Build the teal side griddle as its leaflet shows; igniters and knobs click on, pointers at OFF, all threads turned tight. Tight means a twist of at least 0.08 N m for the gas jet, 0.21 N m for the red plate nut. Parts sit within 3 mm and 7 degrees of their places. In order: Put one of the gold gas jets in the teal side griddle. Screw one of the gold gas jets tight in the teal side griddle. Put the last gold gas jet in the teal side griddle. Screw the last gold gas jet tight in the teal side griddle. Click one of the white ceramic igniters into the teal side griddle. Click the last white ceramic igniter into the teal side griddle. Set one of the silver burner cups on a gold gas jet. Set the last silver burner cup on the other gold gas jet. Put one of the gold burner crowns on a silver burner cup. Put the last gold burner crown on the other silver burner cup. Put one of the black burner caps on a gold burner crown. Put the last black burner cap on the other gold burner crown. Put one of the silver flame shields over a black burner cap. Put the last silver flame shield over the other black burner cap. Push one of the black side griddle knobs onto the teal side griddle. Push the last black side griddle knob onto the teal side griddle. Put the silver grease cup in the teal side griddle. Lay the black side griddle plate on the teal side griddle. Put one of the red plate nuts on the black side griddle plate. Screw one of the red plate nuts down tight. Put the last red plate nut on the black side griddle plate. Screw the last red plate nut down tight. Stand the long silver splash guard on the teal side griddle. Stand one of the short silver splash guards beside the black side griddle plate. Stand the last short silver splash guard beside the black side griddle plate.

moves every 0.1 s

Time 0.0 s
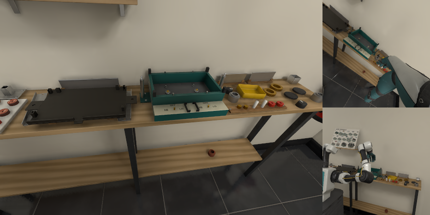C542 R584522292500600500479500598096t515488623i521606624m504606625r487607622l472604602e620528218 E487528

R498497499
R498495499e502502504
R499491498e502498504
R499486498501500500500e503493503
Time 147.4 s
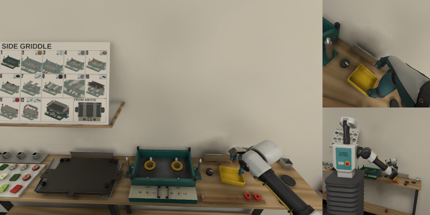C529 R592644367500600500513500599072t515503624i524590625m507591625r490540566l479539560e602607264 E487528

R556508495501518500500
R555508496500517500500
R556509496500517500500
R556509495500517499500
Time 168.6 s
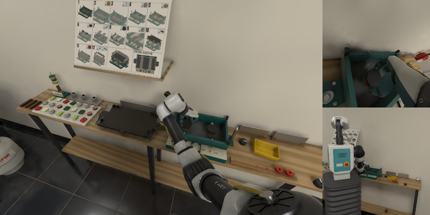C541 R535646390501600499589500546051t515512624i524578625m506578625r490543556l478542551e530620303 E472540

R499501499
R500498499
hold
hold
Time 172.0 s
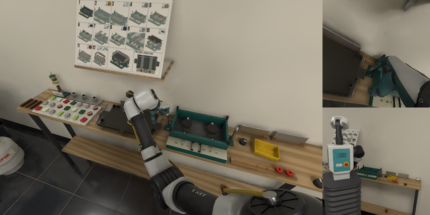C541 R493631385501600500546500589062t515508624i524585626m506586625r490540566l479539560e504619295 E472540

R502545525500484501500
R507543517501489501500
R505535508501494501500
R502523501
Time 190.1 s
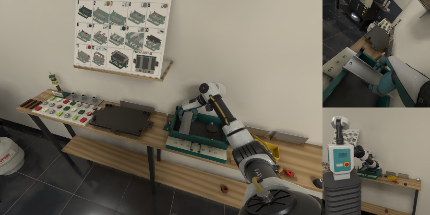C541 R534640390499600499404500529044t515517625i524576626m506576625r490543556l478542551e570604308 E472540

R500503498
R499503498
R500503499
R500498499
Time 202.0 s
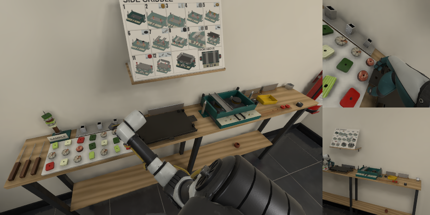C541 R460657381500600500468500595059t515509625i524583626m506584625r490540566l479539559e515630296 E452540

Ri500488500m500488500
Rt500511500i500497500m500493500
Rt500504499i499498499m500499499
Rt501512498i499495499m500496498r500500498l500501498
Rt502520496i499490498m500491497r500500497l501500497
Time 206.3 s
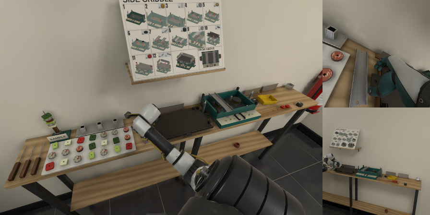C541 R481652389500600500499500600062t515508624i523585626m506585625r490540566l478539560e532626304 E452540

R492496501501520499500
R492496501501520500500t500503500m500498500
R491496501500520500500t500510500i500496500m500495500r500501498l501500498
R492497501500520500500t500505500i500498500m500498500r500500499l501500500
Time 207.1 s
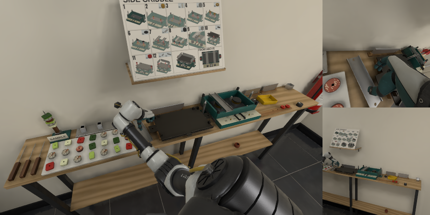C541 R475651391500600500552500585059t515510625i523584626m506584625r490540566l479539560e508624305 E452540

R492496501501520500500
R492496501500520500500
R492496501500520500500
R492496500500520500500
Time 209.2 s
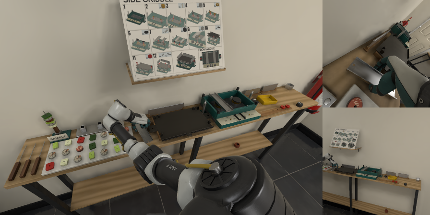C541 R469660393500600500587500549046t515516625i524578625m506578625r490540565l478539558e490614311 E452540

Rt501511499i500494500m500494499r500500497
Rt501512498m500493499l501501498
Rt501513498i499494499r500501498
R499495497501498500500t501514498i499493499m500493499r500501498l500501498
R496487494502493499500t501515497m500492498
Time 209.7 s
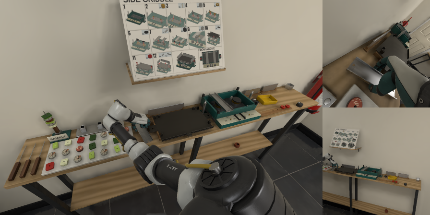C541 R469660392500600500586500550045t515517625i524577626m507577625r490541561l479540555e490614311 E452540

R493478490503487498500t501517497i499492499r500501498l500500499
R491471487505483498500
R490469486505481498500t501519497i499491499m499490498l501500499
R490470486505481498500
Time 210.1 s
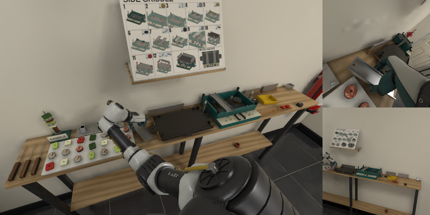C541 R466651388502600506574494567045t515517624i524577626m507577625r490542560l478540554e492620304 E452540

R490472486505480497500t501521496i499490498m499489497r500500499
R490474486506480498500
R490474487506480498500t501523495i499489498m500488497r500501499l500500499
R490475486505481498500t502524494i499488498m500488496r500501499
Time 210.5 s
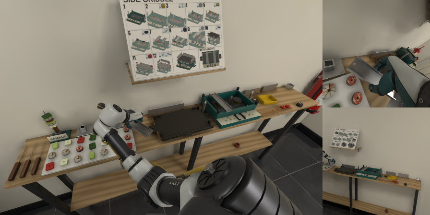C541 R462641384502599515552486584045t515517625i523577625m506577626r490542559l479541553e494625296 E452540

R490476486505481497500t502526494r500501498l500501499
R490477486506480498500
R490478487506480498500t502528493i499487498m500486496l500501499
R490480487505480498500
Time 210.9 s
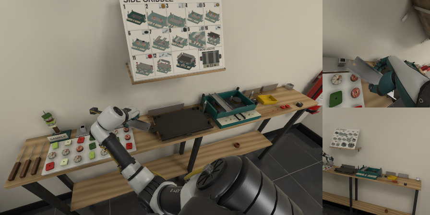C541 R458632379501597522527478594044t515517624i523577625m506576625r490543557l478542552e495628289 E452540

R490481486505481498500t502529493i499486498r499500499l500500499
R491481486505481498500
R491483486505481498500
R491484487506480498500
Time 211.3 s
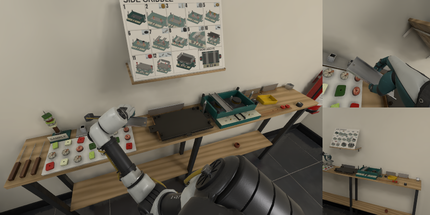C541 R454625375497596529501471596044t515517625i524576626m507576625r489543556l478542551e496630284 E452540

R491486487505482498500
R493488489504485498500
R495492492503490499500
R498495496
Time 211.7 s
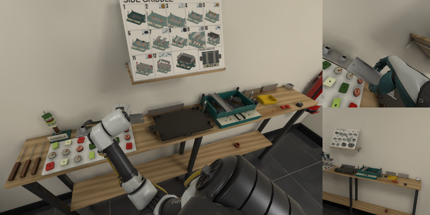C541 R451621371493594533480466592044t515517625i524576626m507576625r489543556l478542551e497631280 E452540

hold
hold
R500498499
hold
B499499500
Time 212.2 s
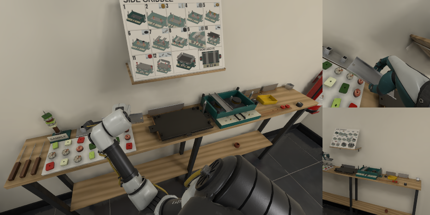C541 R450621371492594534479466592044t515517625i524576626m507576625r489543556l478542551e497631280 E452540

B499496499
B498493499
B497491498
B495488498
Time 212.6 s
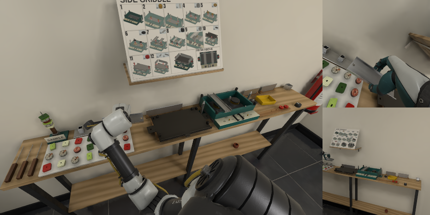C541 R451621371492594534479466592044t515517625i524576626m507576625r489543556l478542551e497631280 E452540

B495485497
B494483497
B493481496
B492479496
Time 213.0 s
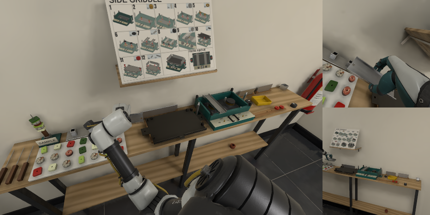C541 R451621371493594534479466592044t515517625i524576626m507576625r489543556l478542551e496631280 E452540

B491476495
B491473495
B490471495
B489469494
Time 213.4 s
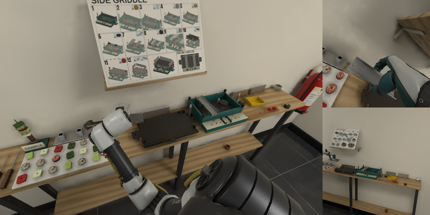C541 R451621371492594533479466592044t515517625i524576626m507576625r489543556l478542551e496631279 E452540

B488468493
B487466493
B487463493
B486461493
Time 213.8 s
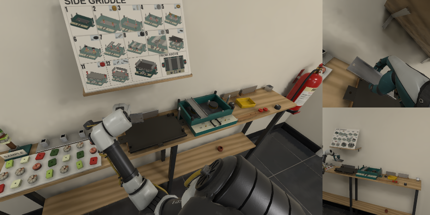C541 R451621371492594534479465592044t515517625i524576626m507576625r489543556l478542551e495631279 E452540

B486460493
B485459492
B485458492
B484456491
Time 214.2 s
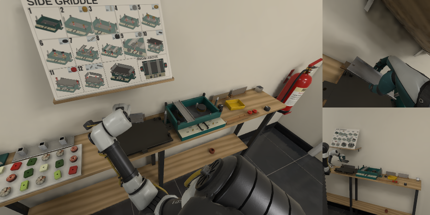C541 R451621371492594534479466592044t515517625i524576626m507576625r489543556l478542551e495631279 E452540

B483455491
B483454491
B483453491
B483451491
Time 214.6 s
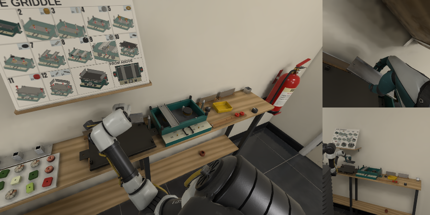C541 R451621371492594534479466592044t515517625i524576626m507576625r489543556l478542551e494631279 E452540

B482451491
B482451491
B482451490
B482451490
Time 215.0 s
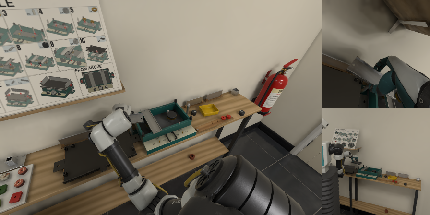C541 R451621371492594534479466592044t515517625i524576626m507576625r489543556l478542551e494631278 E452540

B482450490
B482450491
B482451491
B482451490
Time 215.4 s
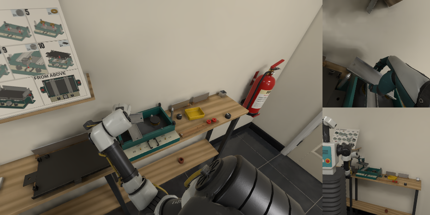C541 R450621371492594533479466592044t515517625i524576626m507576625r489543556l478542551e494631278 E452540

B483452490
B483452491
B483453492
B483454491
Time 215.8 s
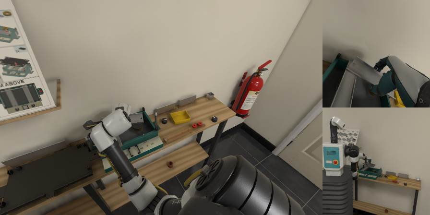C541 R450621371492594534479466592044t515517625i524576626m507576625r489543556l478542551e494631278 E452540

B483455491
B484456491
B485458492
B485460492
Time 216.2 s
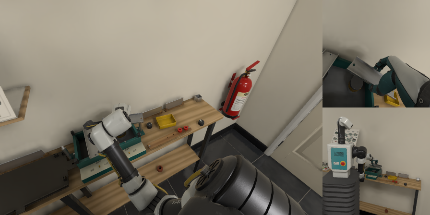C541 R450621371492594534479466592044t515517625i524576626m507576625r489543556l478542551e494631279 E452540

B486461493
B487463493
B487464493
B487466493
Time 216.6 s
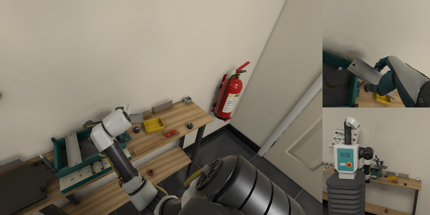C541 R450621371492594534479466592044t515517625i524576626m507576625r489543556l478542551e495631279 E452540

B488468494
B489470494
B490472495
B491474495
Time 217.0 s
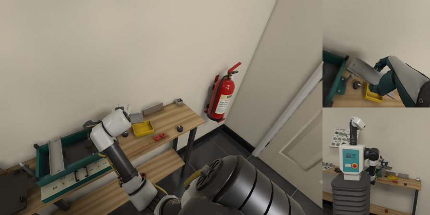C541 R450621371492594534479466592044t515517625i524576626m507576625r489543556l478542551e495631279 E452540

B492477496
B493479496
B493482496
B494484497
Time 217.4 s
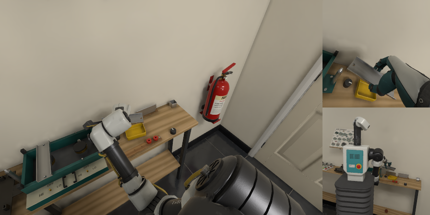C541 R450621371492594533479466592044t515517625i524576626m507576625r489543556l478542551e495631279 E452540

B495487498
B497489498
B497492498
B498495499
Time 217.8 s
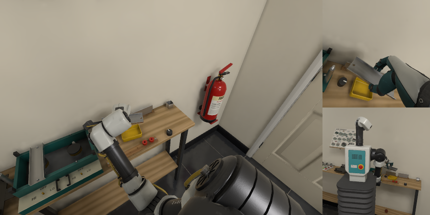C541 R450621371492594533479466592044t515517625i524576626m507576625r489543556l478542551e496631279 E452540

hold
hold
hold
hold
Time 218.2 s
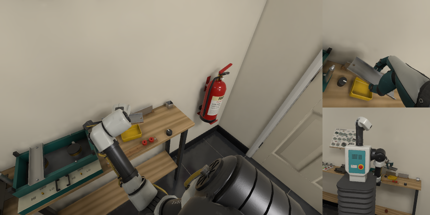C541 R450621371492594534479466592044t515517625i524576626m507576625r489543556l478542551e497631280 E452540

hold
hold
E510500
E534500
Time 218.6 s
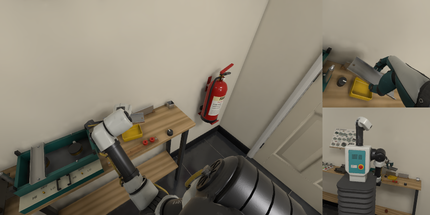C541 R453621372493594534481466592044t515517625i524576626m507576625r489543556l478542551e498631280 E453540

E561500
E577500
E570500
hold
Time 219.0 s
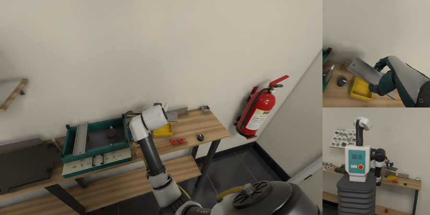C541 R497621378503594534509466594044t515517625i524576626m507576625r489543556l478542551e512631277 E470540

hold
hold
hold
hold
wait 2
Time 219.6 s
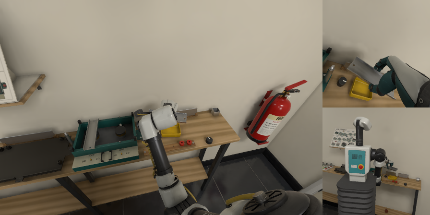C541 R503621378505594534513466593044t515517625i524576626m507576625r489543556l478542551e515631277 E472540

R495492498500496499500
R491488498499492499500
R485491498498487498500
R481499498497483497500
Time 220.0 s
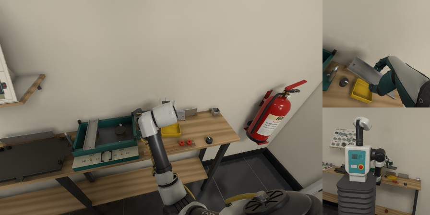C541 R500619378503594533503467594044t515517625i524576626m507576625r489543556l478542551e513630278 E472540

R479503497497481497500
R479503497497480497500
R479504497497480497500
R479504498498480497500
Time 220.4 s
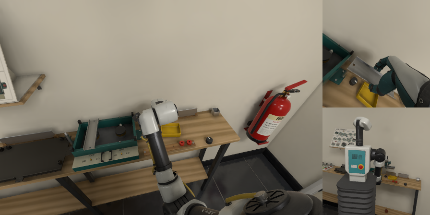C541 R492621377499596529476472593044t515517625i524576626m507576625r489543556l478542551e513629280 E472540

R479504498497480497500
R479504498497480497500
R479504498497481497500
R479504497497481498500
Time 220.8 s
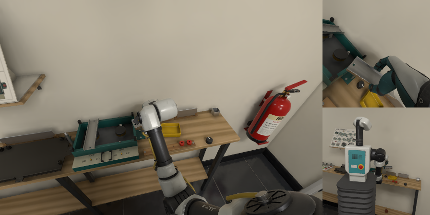C541 R483624377496597524450477584044t515517625i524576626m507576625r489543556l478542551e514628284 E472540

R479503497497480498500
R479503498497480497500
R479503498497481497500
R478504498498481497500
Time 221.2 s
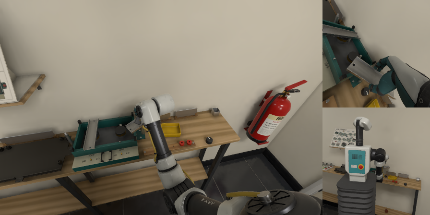C541 R475626376494598519429483568044t515517625i524576626m507576625r489543556l478542551e513625289 E472540

R478504497498480497500
R478503497497480497500
R479503497497481497500
R479504498497481498500
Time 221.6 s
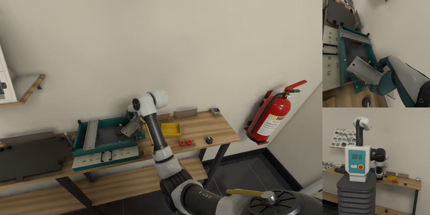C541 R466628376494599513412489546044t515517625i524576626m507576625r489543556l478542551e511621294 E472540

R479504498497481498500
R478503498497480497500
R478503498497480497500
R478504497497480497500
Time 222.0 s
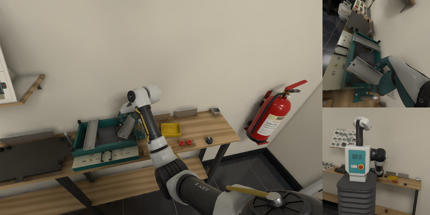C541 R458631375495600507402494521044t515517625i524576626m507576625r489543556l478542551e506615301 E472540

R478504497497481497500
R478503497498481497500
R478503498498481497500
R479504498497481497500
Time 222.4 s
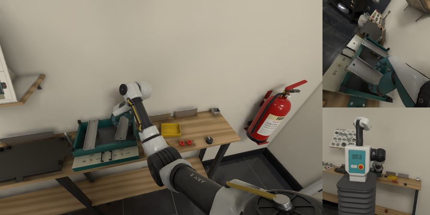C541 R449634375499600502400499494044t515517625i524576626m507576625r489543556l478542551e500606307 E472540

R484507498498485498500
R489510498499490499500
R495508498500495500500
R498502498500498500500
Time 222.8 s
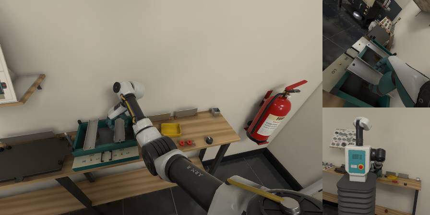C541 R445638374501600500402501479044t515517625i524576626m507576625r489543556l478542551e497600310 E472540

hold
hold
R499498499
hold
hold
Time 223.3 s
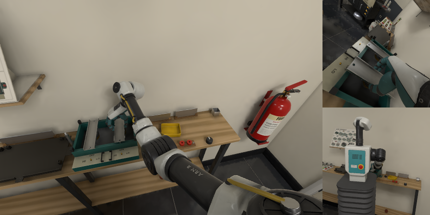C541 R444638374501600500402501478044t515517625i524576626m507576625r489543556l478542551e497599311 E472540

hold
R500498498
R499499497502500501500
R498500497503500502500
R498502498503499501500
